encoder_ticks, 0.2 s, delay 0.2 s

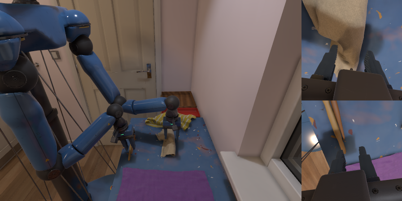R joints -45 -9 125 -9 -108 -48, 323 -16 897, 21 0 -98, 98 0 21, 29. L joints -16 22 85 0 -106 101, 544 83 879, 0 0 -100, 100 -9 0, 54. Torso joints 708. Base. Camera 494 -612 1504, -7 87 -48, 100 6 -5
1531,1944,3474,1945,824,1499,29,1865,2294,3011,2046,838,3197,54,708,0,0,2048

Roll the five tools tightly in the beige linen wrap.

1531,1944,3474,1945,824,1499,29,1881,2306,3049,2046,786,3077,47,708,0,0,2048
